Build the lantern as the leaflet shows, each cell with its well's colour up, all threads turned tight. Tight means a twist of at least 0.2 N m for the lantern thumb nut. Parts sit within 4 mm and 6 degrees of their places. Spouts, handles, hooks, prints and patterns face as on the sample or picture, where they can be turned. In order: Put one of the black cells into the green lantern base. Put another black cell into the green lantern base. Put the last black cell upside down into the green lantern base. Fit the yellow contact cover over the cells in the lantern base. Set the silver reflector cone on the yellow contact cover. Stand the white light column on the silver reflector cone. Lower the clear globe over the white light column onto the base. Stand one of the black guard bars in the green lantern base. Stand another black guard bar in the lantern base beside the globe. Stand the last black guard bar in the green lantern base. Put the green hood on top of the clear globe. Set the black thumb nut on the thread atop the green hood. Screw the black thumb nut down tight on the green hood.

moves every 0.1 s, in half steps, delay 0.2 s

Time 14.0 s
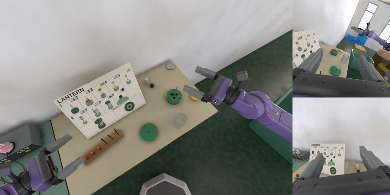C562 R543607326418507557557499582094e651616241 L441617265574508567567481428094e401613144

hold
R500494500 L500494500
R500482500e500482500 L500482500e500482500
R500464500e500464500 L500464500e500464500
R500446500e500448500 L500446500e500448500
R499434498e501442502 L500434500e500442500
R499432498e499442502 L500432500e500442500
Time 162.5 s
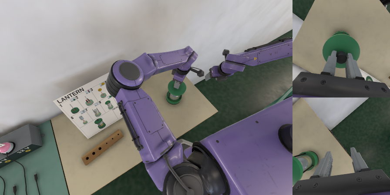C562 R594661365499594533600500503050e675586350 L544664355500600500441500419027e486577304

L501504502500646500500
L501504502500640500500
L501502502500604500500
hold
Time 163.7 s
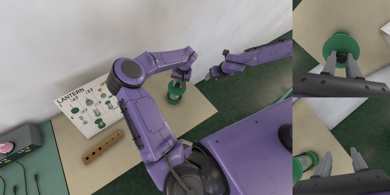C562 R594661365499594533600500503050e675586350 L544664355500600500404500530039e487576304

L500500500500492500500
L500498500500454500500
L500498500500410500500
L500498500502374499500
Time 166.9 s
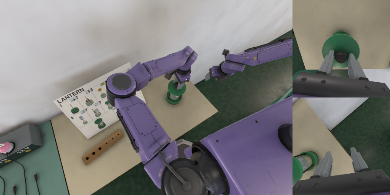C562 R594662366499594533600500503050e675586350 L544664356500600500458500591038e481591303

L499500498500492500462
hold
L500500500
hold
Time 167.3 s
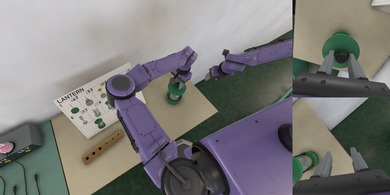C562 R594662366499594533600500503050e675586350 L544664355500600500435500576036e481592303

L500500500500508500500
L500502500500546500500
L500504500500590500500
L500504500498626501500
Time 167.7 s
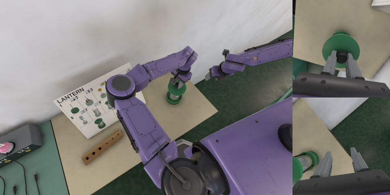C562 R594662366499594533600500503050e675586350 L544664355500600500435500576027e481592303

L500506500498642501500
L500506500498650501500
L500506500500652500500
L500506500500652500500
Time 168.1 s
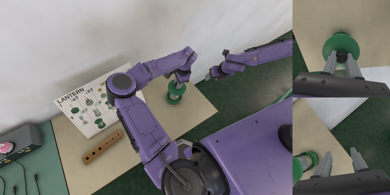C562 R594661365499594533600500503050e675586350 L544664355500600500484500599027e482589303

L500506500500652500500
L500506500501652502500
L500506500501652502500
L500506500501654502500
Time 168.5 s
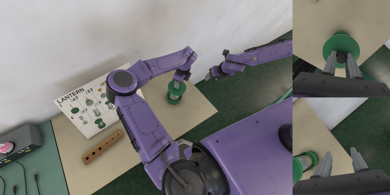C562 R594662365499594533600500503050e675586350 L544664355500600500561500579027e482586303

L500506500501654502500
L500506500501654502500
L500506500501652502500
L500506500501652502500
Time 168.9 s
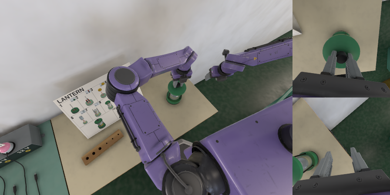C562 R594662365499594533600500503050e675586350 L544664355500600500600500510027e483583304

L500506500500652500500
L500506500500652500500
L500506500500654500500
L500506500500654500500
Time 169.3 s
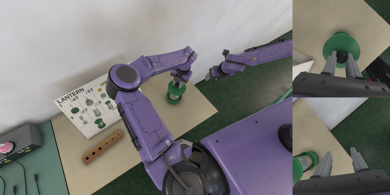C562 R594661365499594533600500503050e675586350 L544664355500600500575500434027e485581304

L500506500500652500500
L500506500500652500500
L500506500500652500500
L500506500500654500500
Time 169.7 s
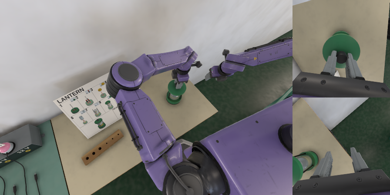C562 R594661365499594533600500503050e675586350 L544664355500600499503499400027e486579304

L500506500500654500500
L500506500500654500500
L500506500500652500500
L500504500500652500500
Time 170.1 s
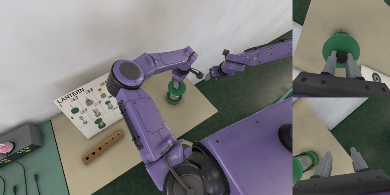C562 R594661365499594533600500503050e675586350 L544664355500600500429499429027e486577304

L500502500500644500500
L500502500500608500500
hold
hold
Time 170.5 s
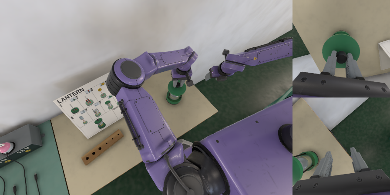C562 R594662365499594533600500503050e675586350 L544664355500600500400500503027e487576304

hold
hold
hold
L500502500500502500511
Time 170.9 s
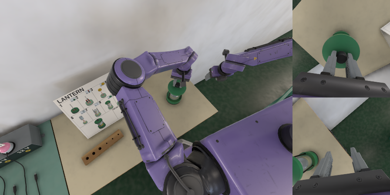C562 R594661365499594533600500503050e675586350 L544664355500600500404500529027e487576304

hold
hold
hold
L500500500500492500500
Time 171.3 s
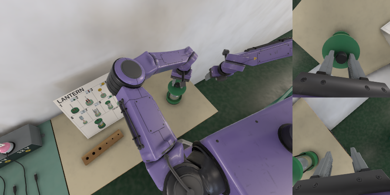C562 R594662366499594533600500503050e675586350 L544665355500600500405500530038e487576304

L500498500500454500500
L500498500500410500500
L500498500500374500500
L500498500500356500500
L500500500500350500500
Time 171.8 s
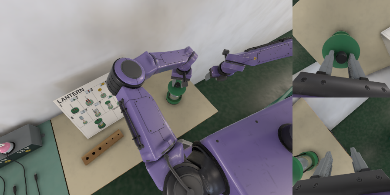C562 R594662366499594533600500503050e675586350 L544664356500600500401500513038e487576304

L500500500500348500500
L500500500502348499500
L500500500502348499500
L499500498502350499500
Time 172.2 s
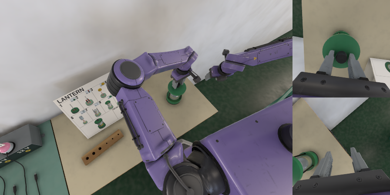C562 R594662366499594533600500503050e675586350 L544664356499600499421499439038e487577304

L499500498500348500500
L499500498500348500500
L500500500500348500500
L500500500500348500500
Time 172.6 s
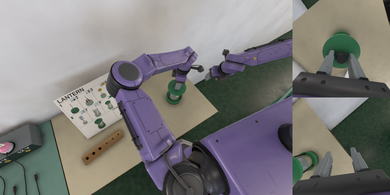C562 R594662366499594533600500503050e675586350 L544664355500600500490500400038e486579304

L500500500500348500500
L500500500502348499500
L500500500502348499500
L500500500500350500500
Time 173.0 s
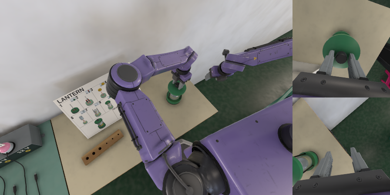C562 R594662366499594533600500503050e675586350 L544664355500600499566500425038e485581304

L500500500500348500500e498508501
L500500500500348500500
L500498500500348500500
L500500500500348500500
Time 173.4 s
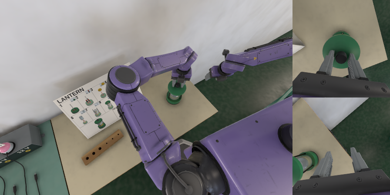C562 R594662366499594533600500503050e675586350 L544664355500600500600500497038e484583304

L499500498500348500500
L500500500500348500500
L500500500500350500500
L500500500500350500500
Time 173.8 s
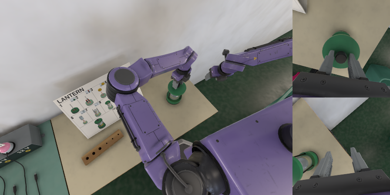C562 R594662366499594533600500503050e675586350 L544664356500600500570500571038e483585304

L500500500500348500500
L500500500500348500500
L499500498500356500500
L500500500500394500500
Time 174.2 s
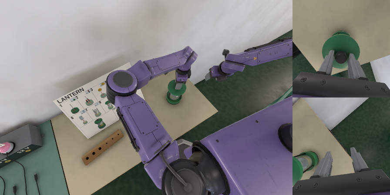C562 R594662366499594533600500503050e675586350 L544664356500600500497500600038e482588303

L500500500500438500500
hold
L500500500500492500462
hold
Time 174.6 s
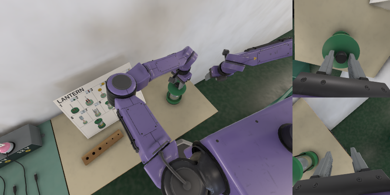C562 R594662366499594533600500503050e675586350 L544664356500600500438500578038e481591303

hold
hold
L500500500500508500500
L500502500500546500500
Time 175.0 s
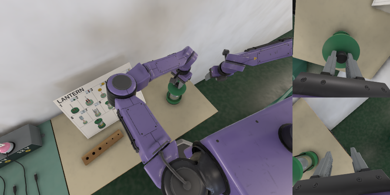C562 R594662366499594533600500503050e675586350 L544664356500600500435500576028e481591303

L500502500500590500500
L500504500500626500500
L500506500500642500500
L498506501500648500500
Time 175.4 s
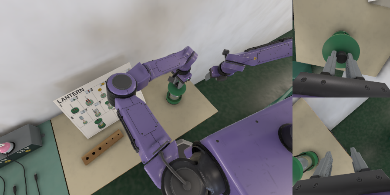C562 R594661365499594533600500503050e675586350 L544664356500600500450500587028e482590303

L498506501500650500500
L498506501500652500500
L498506501500652500500
L498506501500652500500
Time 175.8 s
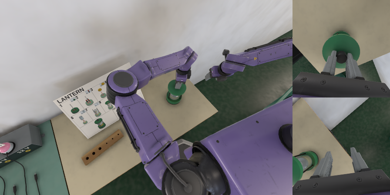C562 R594661365499594533600500503050e675586351 L544664355500600500525500597028e482587303

L498506501500652500500
L499506502500652500500
L501506502500652500500
L501506502500652500500
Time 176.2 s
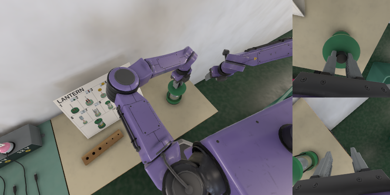C562 R594661365499594533600500503050e675586351 L544664355500600500588500548028e483584304

L501506502500652500500
L501506502500652500500
L501506502500652500500
L501506502500652500500
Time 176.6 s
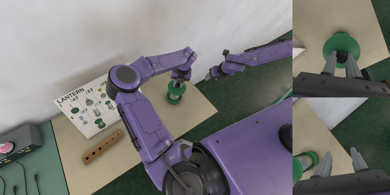C562 R594661365499594533600500503050e675586351 L544664355500600500595500469028e484581304

L501506502500652500500
L501506502500652500500
L501506502500652500500
L502506501500652500500
